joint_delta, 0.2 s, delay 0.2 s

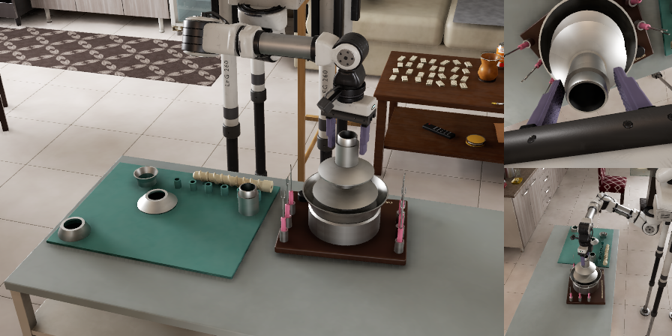R joints 12 112 -86 97 -68 91 97, 632 321 241, 0 1 -100, -20 -98 -1, 66. Torso joints 668. Base. Camera 1972 572 1024, -80 -29 -53, -32 95 -4

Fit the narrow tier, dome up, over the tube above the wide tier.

R495514546465518554491503 B500500500
